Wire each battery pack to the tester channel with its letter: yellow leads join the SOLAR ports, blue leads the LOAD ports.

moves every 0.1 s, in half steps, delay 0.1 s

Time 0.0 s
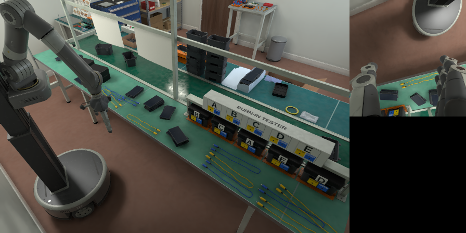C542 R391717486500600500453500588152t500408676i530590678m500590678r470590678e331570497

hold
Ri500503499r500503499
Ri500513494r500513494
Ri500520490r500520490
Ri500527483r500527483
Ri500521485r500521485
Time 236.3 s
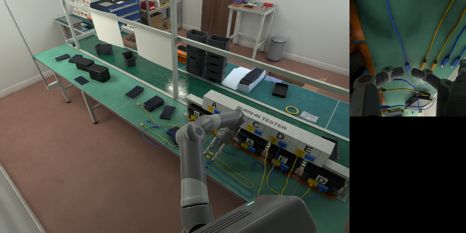C542 R562772474476597509437491423017t500479658i530625657m500519660r470625657e511669405

R500526500
R502516499
R500508500
hold
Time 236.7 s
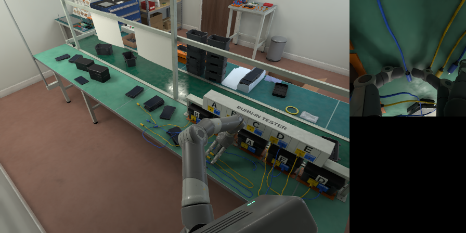C542 R562779474475596508436489424016t500479657i530625657m500519660r470625657e513674406

hold
Rt500504501m500495500
hold
Rt500504501m500495500
Rt500504500m500495500
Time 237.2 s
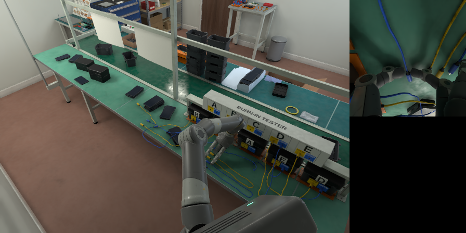C542 R562779474475596508436490424011t500481657i530625657m500515660r470625657e513674406

Rm500495500
Rt500503500m500495500
Rt500503500m500495500
Rt500504501m500495500
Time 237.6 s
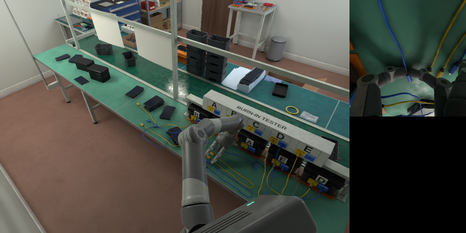C542 R562779474475596508436490424002t500485657i530625657m500510660r470625657e513674406

R501498496m500500499
R508492492t500501499i500499501m500496497r500499501
R520484489500500500500t500505497i500494505m500489494r500495504
R528476487502500499500t500506496i500493506m500487493r500493506
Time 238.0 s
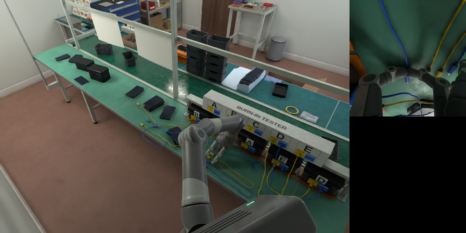C542 R563778474475596508436490424000t500487658i530625657m500509660r470625657e513673406

R524462488505500497500t500504497i500492506m500492496r500493506e491478494
R510442492506500493500i500492506r500492506
R501442498506500493500i500492506r500492506
R498462499i500492505r500492506
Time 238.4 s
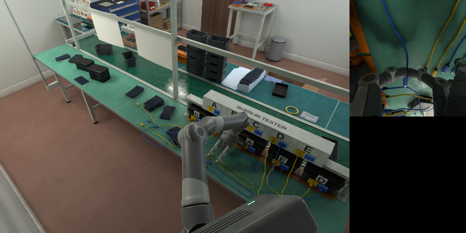C542 R567770471478597511436494423000t500486658i530615664m500507660r470616664e512668404

R500482500501500498500t500504498i500492505r500492505
Ri500492505r500492505
Ri500492505
Ri500492505r500494503
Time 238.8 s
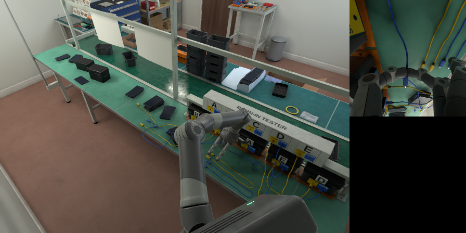C542 R567764471480597513436497424000t500486658i530606671m500507660r470606671e509664403

hold
Ri500496502r500495502
Ri500499500r500495502
R502488494502504501500
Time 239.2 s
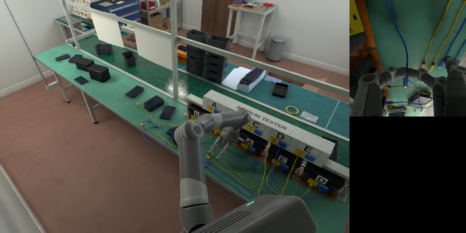C542 R567764471480597513436497423000t500486658i530598675m500507660r470600674e509664403

R503470482502512501500i500499500r500496502
R503446466502524501500i500497501
R505424452501534502500
R505410441501540502500t500505497m500492495
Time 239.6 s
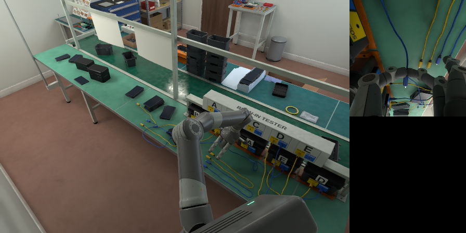C542 R568758467481597516428497430000t500486658i530596676m500507660r470595676e506658401

R509404436499542502500t500506497m500490495
R514404433499544502500t500507496m500489493e465432451
R523410428501546502500t500508496m500487493e470440451
R537422423501546502500t500509495m500486491
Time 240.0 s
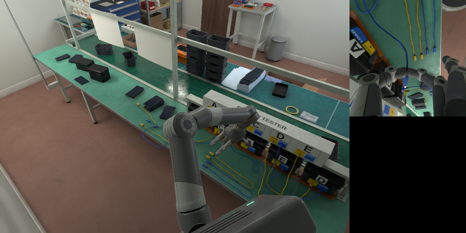C542 R570737454486596523410497457000t500486658i530595676m500507660r470594677e498641390

R555436419499546502500t500510494m500484490
R568446417499546502500
R570454417499544502500
R570456417499544502500e517478484
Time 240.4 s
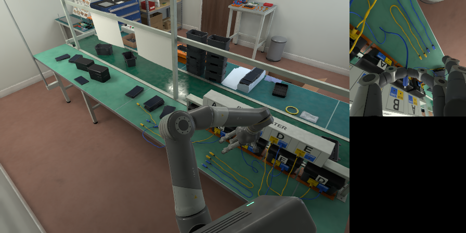C542 R581722436494596529400496492000t500486658i530595676m500506660r470594677e497630381

R570456417501544502500e518482488
R573458418501544502500
R577464419499542502500
R584484431497536503500
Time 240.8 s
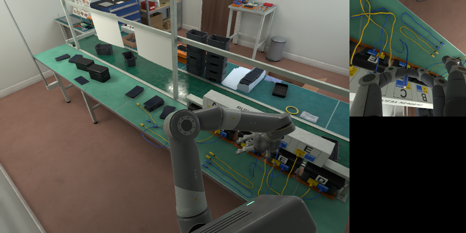C542 R597712417502595531404493526000t500486658i530595676m500506660r470594677e502625378

R594512448495528505500t500509495m500486492
R601530463492520508500t500508496m500488493e595540540
R602530475489514510500t500507496m500489493e608550539
R603526480489510510500t500506497i500499501m500491495r500499500e614544522
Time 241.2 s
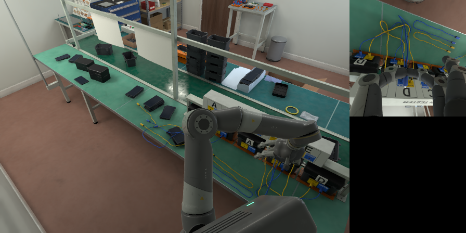C542 R618713405504596527412490547000t500486658i530595676m500506661r470594677e518628382

R605518480491508510500i500499500
R598522481493508511500t500507496m500490494r500501500
R576554487494508507500t500506497m500491495r500501500
R550582499t500507496i500501500m500489494
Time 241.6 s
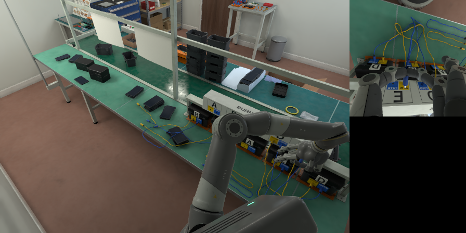C542 R641718400497598519417486554000t500486659i530593677m500506661r470594677e545638383

R536578520500502500500t500508495m500488492
R533560532t500509495m500486492
R524536527t500510494m500485490
R511514520m500484489
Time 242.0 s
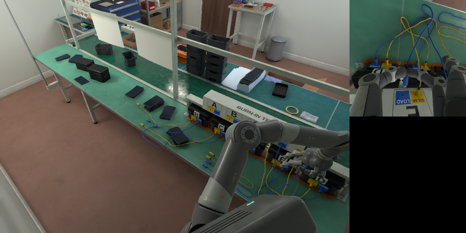C542 R651734403495598518419486556000t500487659i530595676m500506661r470594677e557649385

R504502509t500511493
Rt500508495i500499500m500488492
Rt500505497m500491495r500499500
hold
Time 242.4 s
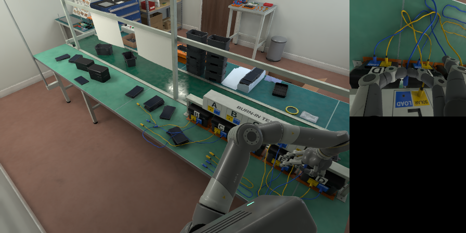C542 R653737406495598518419486556000t500487659i530594677m500506661r470594677e559651386

hold
Ri500501500r500501500
hold
hold
R508494508496500501500
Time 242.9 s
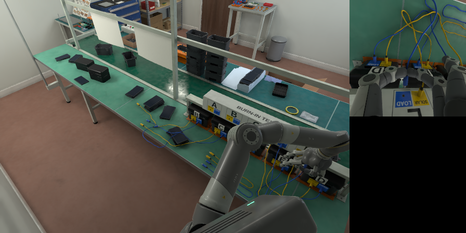C542 R653736406496598518418486556000t500486659i530595676m500506661r470595677e559651386

R518488517493502504500
R522486520492502506500
R518488517495502505500
R510498515
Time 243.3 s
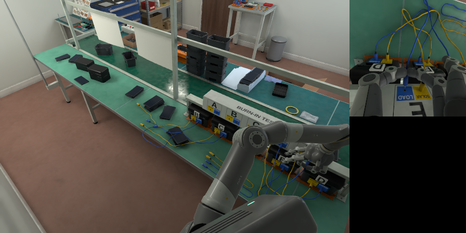C542 R656734409493599513419486558000t500486659i530595677m500506661r470594677e563654384

R509506513
R509510513500500500500
R507512512
R505506512
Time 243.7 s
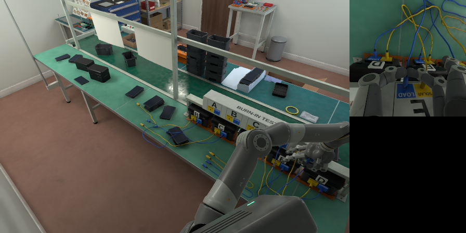C542 R658735412492599512420486558000t500487659i530595677m500506661r470594677e567656383

R504496509t500506496
R503490505t500507496m500489493
R502484507t500508495m500488492
R502482507t500509494m500486491
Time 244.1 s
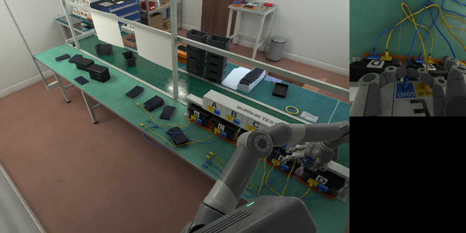C542 R658735413492599512420486558000t500487659i530595677m500506661r470594677e568658383

R504482509t500510494m500485490
R507486512t500511493m500483489
R512490518
R513492520
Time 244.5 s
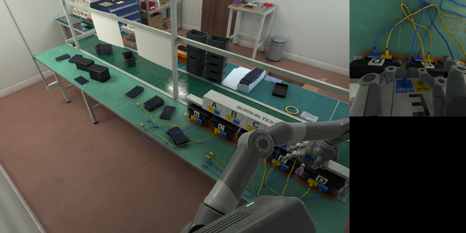C542 R659733414492599512420486558000t500486659i530595677m500507661r470594677e569657382

R511494522
hold
R507496519
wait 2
R502498509
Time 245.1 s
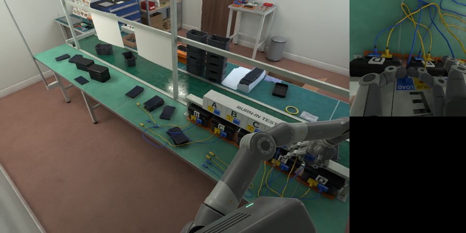C542 R660732415491599511420486559000t500486660i530595677m500507662r470594677e571658381

R496500499r500500499
R496500499t500508494i500508496m500489492r500508496
R496500499t500499497i500517491m500502496r500520489
Rt500494499i500521487m500511498r500527483
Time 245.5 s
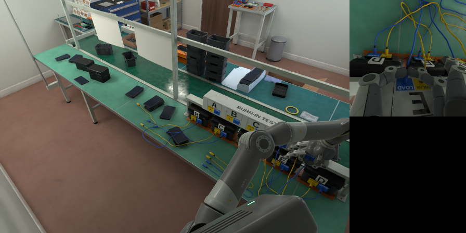C542 R659733415492599512420486558000t500486660i530596676m500507661r470596676e569657382

Rt500493499i500518488m500512499r500521485
Ri500515489
Rt500497500m500504501
Rr500502498
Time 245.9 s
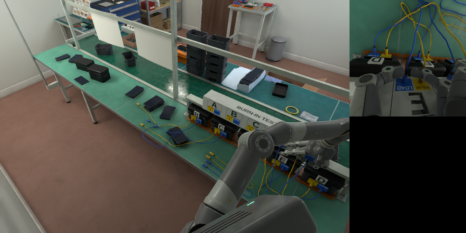C542 R659733415492599513420486558014t500480658i530620661m500518659r470623659e569657382

Ri500502498
hold
hold
R488494484i500503497
R473486470
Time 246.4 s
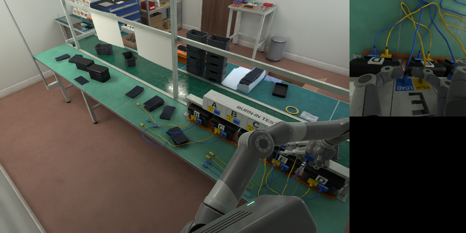C542 R659733414492599512420486558017t500479658i530623659m500519660r470624657e569657382

R455470459500498500500
R438458461500492500500e432452513
R417456494501478498500
R400464533501466496500
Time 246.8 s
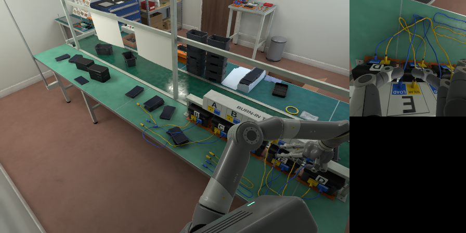C542 R648726406492599513417486554017t500479658i530622659m500519660r470624657e558648384

R392476556502458494500
R392484562502456494500
R394490565503456497500
R393494567505456497500
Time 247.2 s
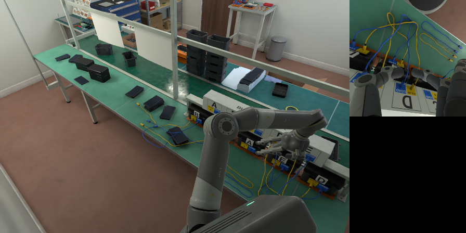C542 R624721418493599513404490525017t500479658i530622659m500519660r470624657e536639388

R396500565505456497500
R394506563505456497500e427494501
R398516564506456500500e433500503
R399528562506458500500
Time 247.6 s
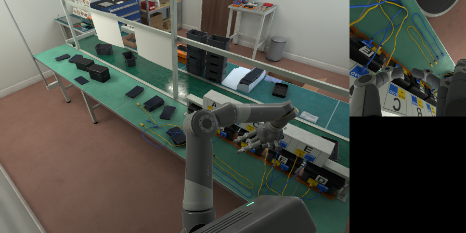C542 R600721433491599514401493491017t500479658i530622659m500519660r470624657e517636388

R403544561506460500500
R408556556506460500500
R415568554506464500500
R421578549506466500500
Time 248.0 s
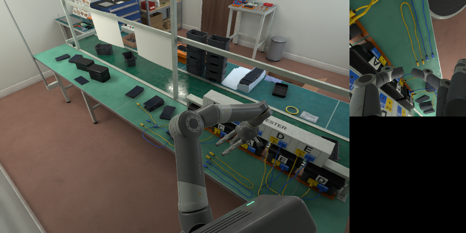C542 R579732446487598515409494460017t500479658i530622659m500519660r470624657e505638389

R424584546506468502500
R426584545504470501500e471546523
R433576540504472501500e473546522
R446564533506478502500
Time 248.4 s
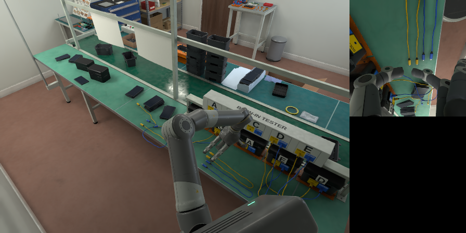C542 R562751457483598515421496438017t500479658i530622659m500519660r470624657e498647394

R465542522504486501500
R482522512502492501500
R491508504502496501500
R498502499
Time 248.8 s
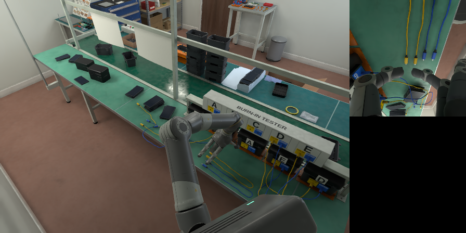C542 R555759461481597515428497431017t500479658i530622659m500519660r470624657e495653397

hold
hold
hold
R500518500
R500542500
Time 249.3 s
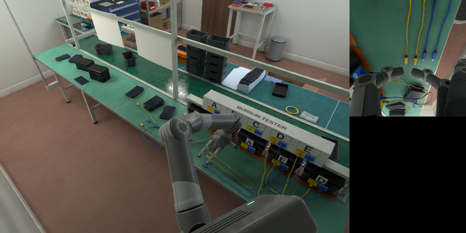C542 R555759461481597515428497430017t500479658i530622659m500519660r470624657e495653396

R501564502500502500500
R499572502
R500560500500502500500
R501542498
